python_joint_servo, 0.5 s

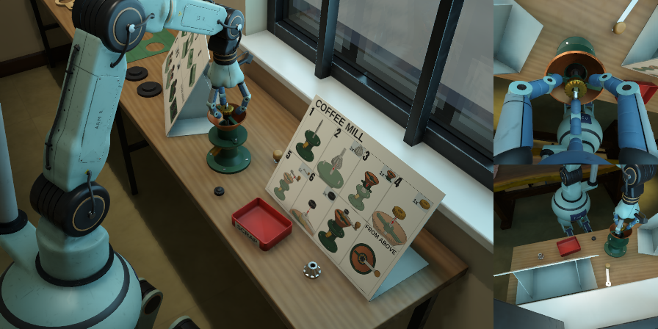R joints -5 12 96 -1 61 125, 461 40 186, -1 0 -100, -48 -87 0, 48, tips 0 -32 146, 27 16 146, -28 16 146. Torso joints 155. Camera -315 -752 988, 54 50 -67, 68 -74 -1
arm.servo_j([-0.089, 0.204, 1.674, -0.019, 1.072, 2.173])
arm.gripper.move(0.048)
arm.move_thumb(0.000, -0.032, 0.146)
arm.move_index(0.027, 0.016, 0.146)
arm.move_middle(-0.028, 0.016, 0.146)
torso.move(0.155)

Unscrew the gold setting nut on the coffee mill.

arm.servo_j([-0.088, 0.204, 1.674, -0.018, 1.072, 2.262])
arm.gripper.move(0.033)
arm.move_thumb(0.000, -0.024, 0.146)
arm.move_index(0.022, 0.013, 0.146)
arm.move_middle(-0.020, 0.012, 0.146)
